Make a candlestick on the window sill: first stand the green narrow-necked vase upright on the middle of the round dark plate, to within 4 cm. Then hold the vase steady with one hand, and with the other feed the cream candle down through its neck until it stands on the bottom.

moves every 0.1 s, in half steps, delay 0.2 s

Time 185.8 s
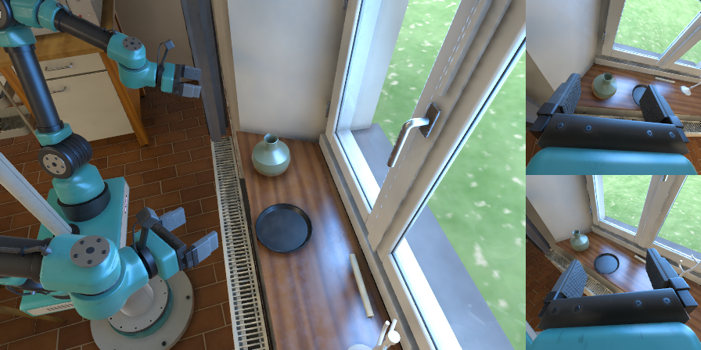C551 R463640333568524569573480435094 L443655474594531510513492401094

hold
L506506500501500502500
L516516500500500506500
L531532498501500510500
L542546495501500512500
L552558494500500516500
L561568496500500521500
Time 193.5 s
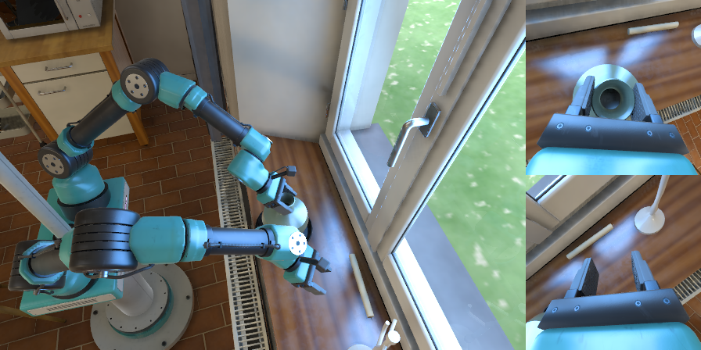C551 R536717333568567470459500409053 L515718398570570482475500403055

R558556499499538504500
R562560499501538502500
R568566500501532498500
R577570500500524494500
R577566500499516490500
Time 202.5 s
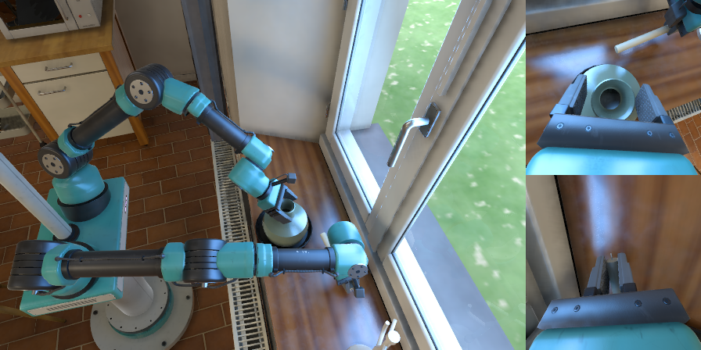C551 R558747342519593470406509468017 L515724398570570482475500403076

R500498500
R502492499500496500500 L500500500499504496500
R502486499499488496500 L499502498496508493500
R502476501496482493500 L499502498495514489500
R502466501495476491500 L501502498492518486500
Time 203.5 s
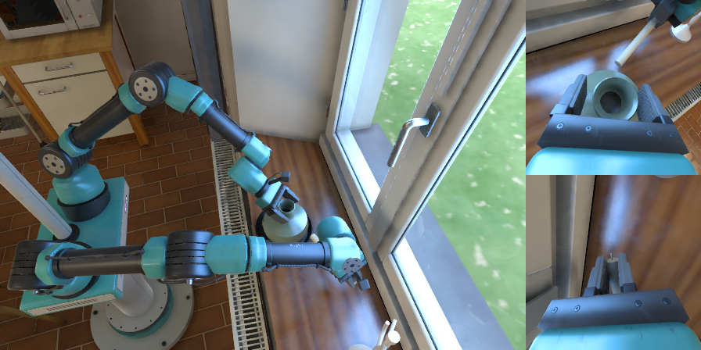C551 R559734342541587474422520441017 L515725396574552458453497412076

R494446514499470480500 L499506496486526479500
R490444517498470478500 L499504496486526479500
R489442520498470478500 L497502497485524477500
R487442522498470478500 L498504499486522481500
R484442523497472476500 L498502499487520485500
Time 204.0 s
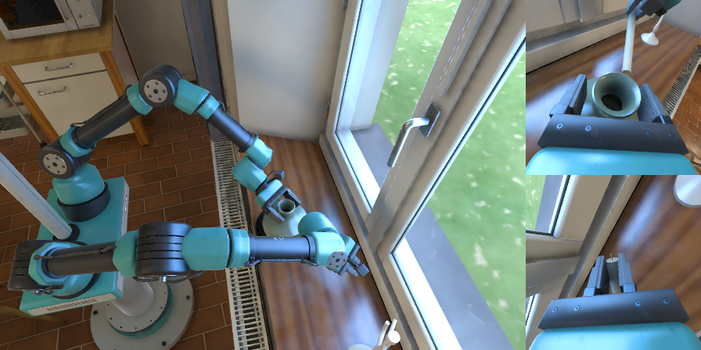C551 R557719347564576487448531421017 L515726396570530435433498426076

R480440526499472475500 L498500499490514486500
R479442529500472477500 L498502501493508491500
R477442529499472475500 L499502498496506495500
R476444532499472475500 L500500500499502498465
R472444535499472475500 L500500500
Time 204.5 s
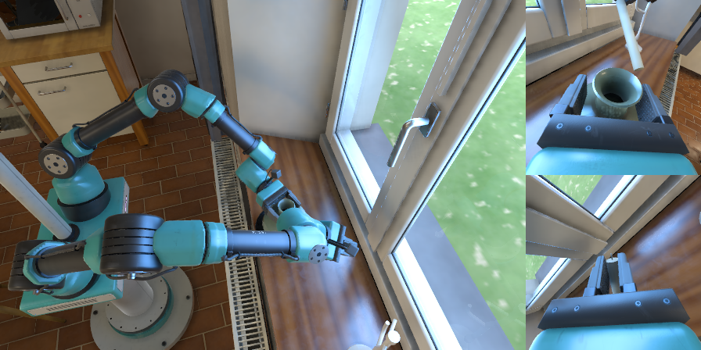C551 R552703354581559505478538410017 L514726395564517425424500435076

R472448535499474475500
R480462524499482482500
R487478514499490490500
R489490513500492494500
R489490513500492494500
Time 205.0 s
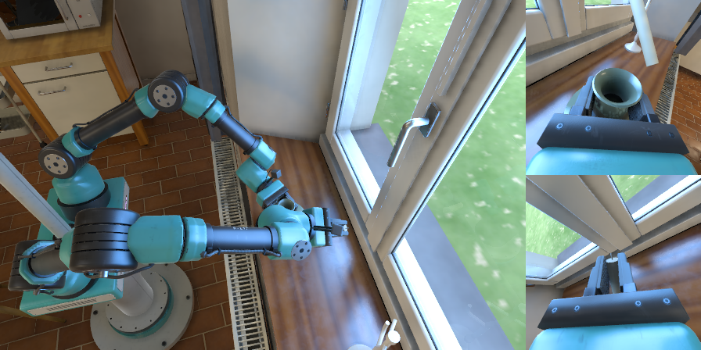C551 R546691361588543521503538408017 L514726395564517425424500435046

R491488511500492494500
R491486511500492494500 L500504500501500502493
R491486511501492496500 L500504500501500502504
R490482515500490494500
R480468526500482484500
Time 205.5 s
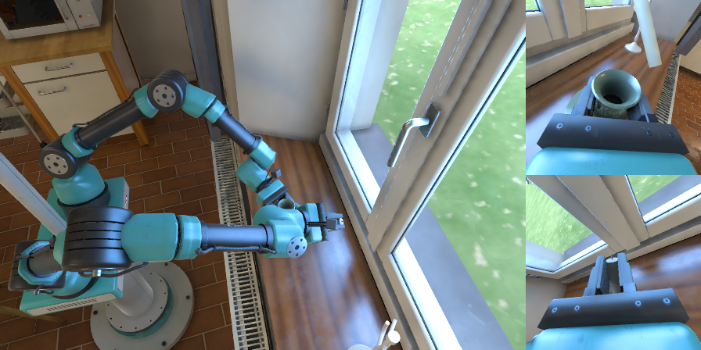C551 R544688364588538527512538408017 L514726395565517426424501435045

R468456536502476477500
R463454537503474472500
R462456542503474472500
R463458539503474472500
R464460541503474472500
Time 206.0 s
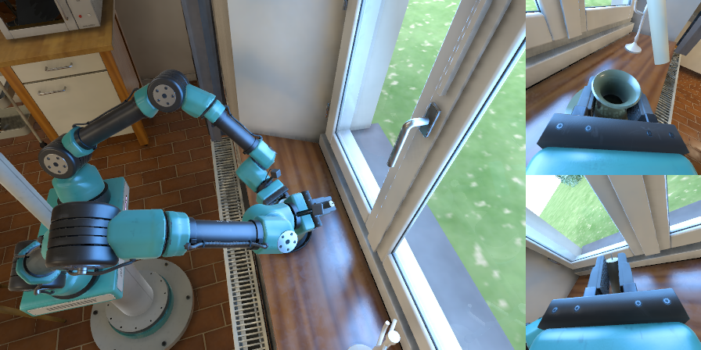C551 R536677373587519545538533414017 L514726395564517426424501435045

R463466539503474472500
R463466539505474472500
R465470537505474472500
R466472536507476471500
R466476534507476471500
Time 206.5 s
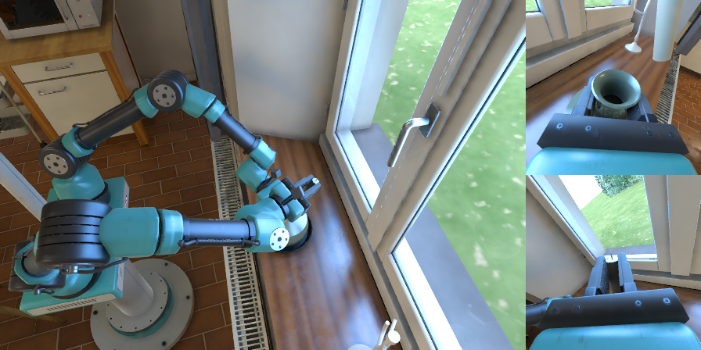C551 R526667384575496566565522427017 L514726395564517426424501435045

R467480532507476471500
R467484532508476471500
R467488532509476473500
R469492529508478477500
R472498526507480481500
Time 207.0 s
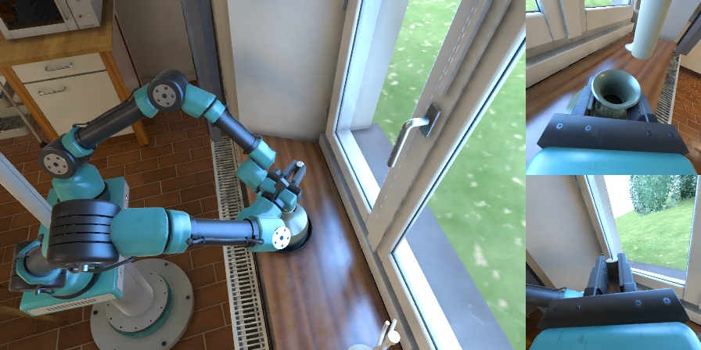C551 R517662393555473579583506444017 L514726395564517426424501435045

R479510520506486490500
R483516515503492497500
R492512508
hold
hold
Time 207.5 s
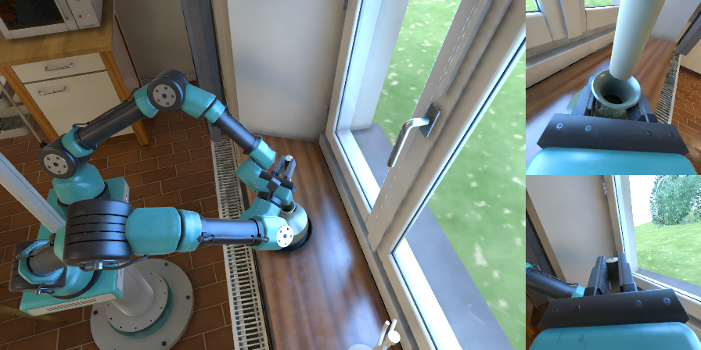C551 R512664398544466583589501454017 L514726395564517426424501435045

R501504498
R503508495
R503514495
R501520496
R501526498
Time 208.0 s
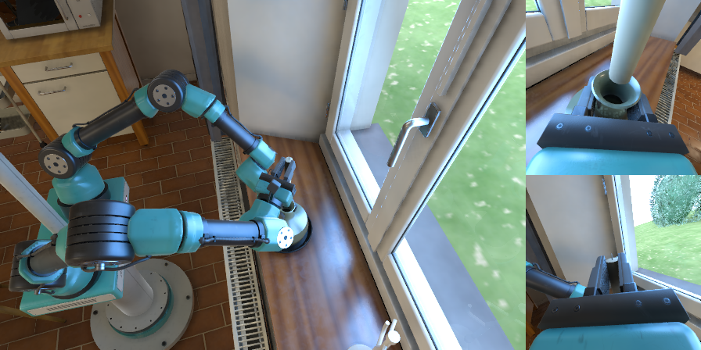C551 R512666398544466583589501454017 L514726395564517426424501435045

R499530498
R500538500
R500544500
R500554500
R500562500
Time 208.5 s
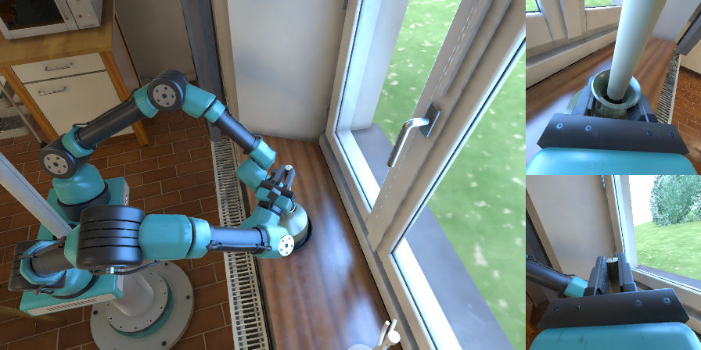C551 R512675397544466583589501454017 L514726395564517426424501435045

R500568500
R500568500
R500568500
R501566502
R500562500
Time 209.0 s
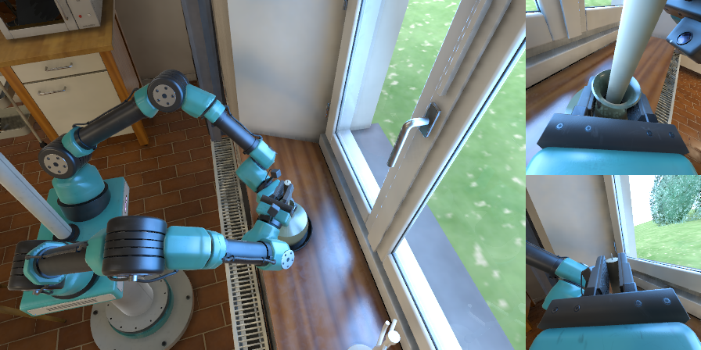C551 R512693397544466583589501454017 L514726395564517426424501435045

R500552500
R500538500
R500526500
R500512500
hold
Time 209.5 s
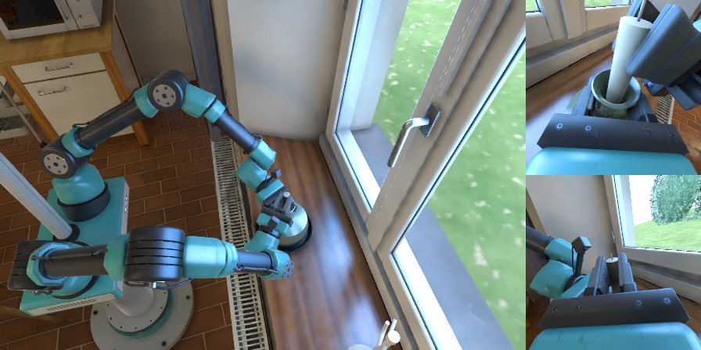C551 R512706397544466583589501454017 L514726395565517426424501435045

hold
hold
R500502500
R500506500
R500510500
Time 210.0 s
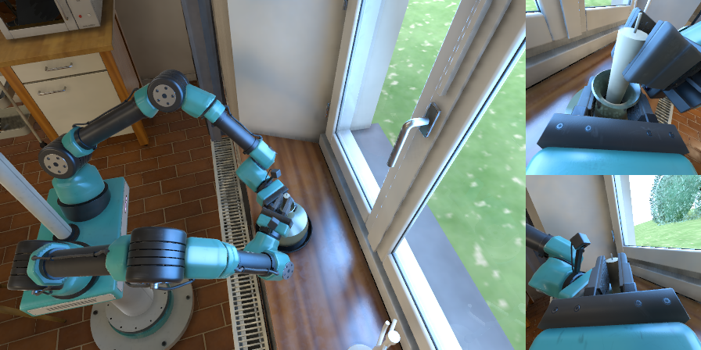C551 R512706397544466583589501454017 L514726395564517426424501435045

R500510500
R502510499
R502510499
R500500500 L500500500500500500500
hold
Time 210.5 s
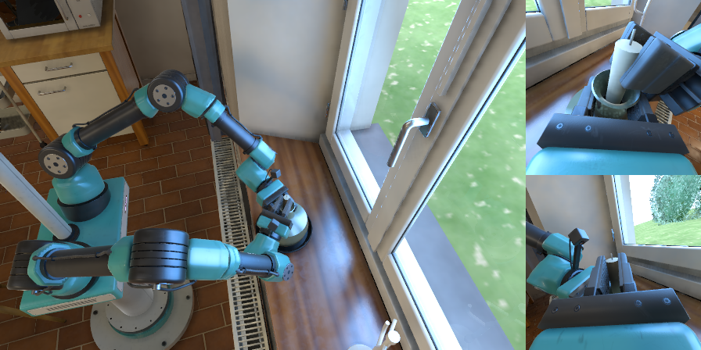C551 R512708397544466583589501454017 L514726395565517425424501435045

hold
hold
hold
hold
R500500500500500500525
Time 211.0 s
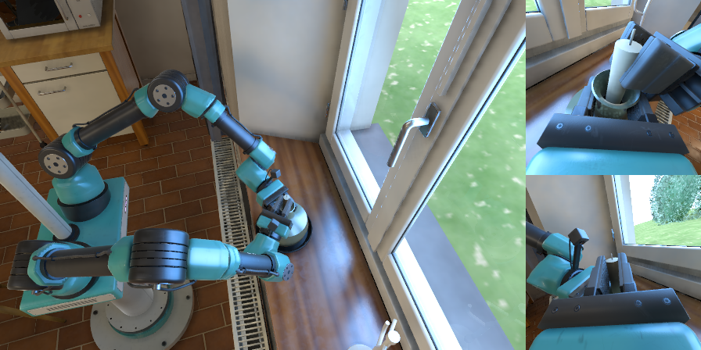C551 R512708397544466583589501454017 L514726395565517426424501435045

hold
hold
hold
hold
hold
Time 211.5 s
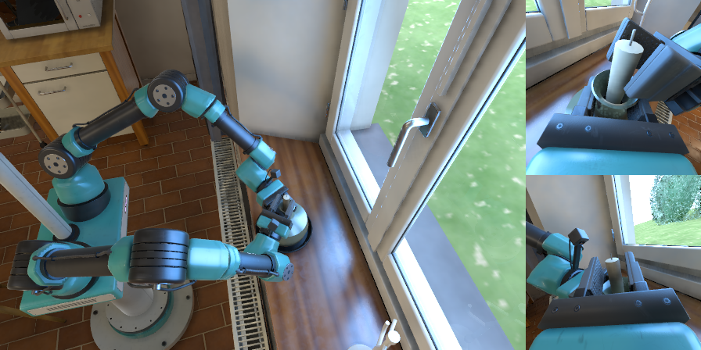C551 R512708397544466583589501454042 L514726395565517426424501435045

L500500500500500500540
R496498493 L500500500500500500540
R491496484 L500500500500500500540
R489494474 L500500500500500500538
R485492467500500500540
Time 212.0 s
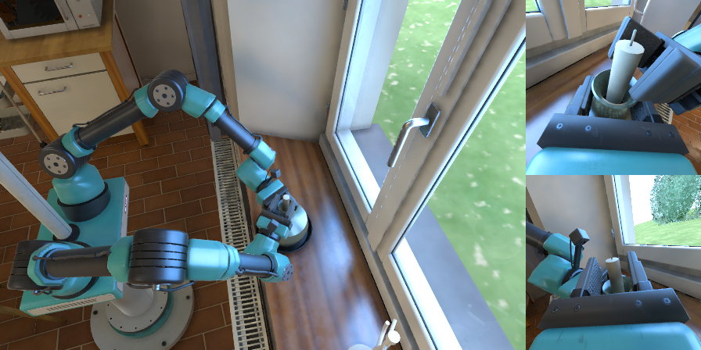C551 R511708396544466583589501454042 L514726395565517426424501435065

R478488458500500500540 L492498510
R473484449499500498540 L479494522
R469482442500500500538 L466486541
R468480438 L454482552
R469480440 L445472565
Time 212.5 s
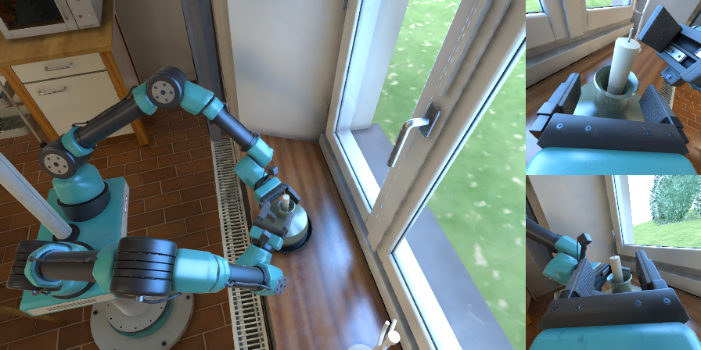C551 R505704383544466583589501454074 L510724400565517426424501435094

R472482445 L439466571
R477482454 L442460566
R482484464 L451464557
R486488471 L464470543
R490492480 L475478530
